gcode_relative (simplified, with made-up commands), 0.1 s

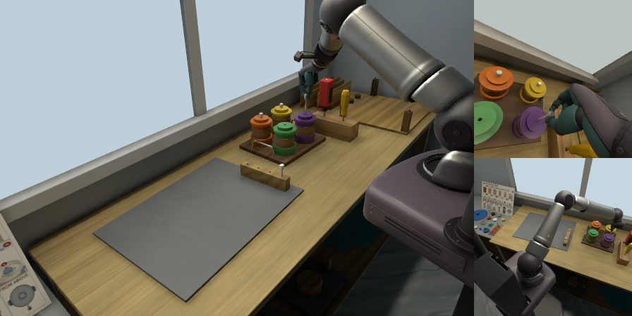R 720 -198 203, 0 0 -100, 98 -20 0, 1, tips 15 36 124, 16 61 125, 6 44 65, -10 41 58, -21 41 52. Base. Camera -215 655 645, 76 -43 -49, -52 -85 -5

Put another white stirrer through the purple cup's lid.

G91 G1 X-0.9 Y-0.1 Z-8.7 A0.0 B0.0 C0.0 S0.0
